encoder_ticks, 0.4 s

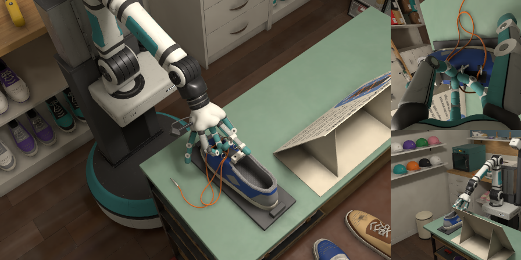R joints -2 -8 120 -13 29 -104, 601 -7 105, 64 -9 -77, -30 88 -35, 5, tips 0 -10 132, 103 -33 137, 6 9 133, -7 8 132, -103 -33 138. Torso joints 454. Base. Camera 1087 -420 1114, -48 33 -81, 66 75 -8
2024,1962,3411,1898,2376,863,5,0,-10,132,103,-33,137,6,9,133,-7,8,132,-103,-33,138,454,0,0,2048

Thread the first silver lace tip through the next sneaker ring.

2024,1961,3411,1899,2377,862,13,0,-14,133,112,-36,130,9,12,132,-8,12,132,-109,-35,133,454,0,0,2048
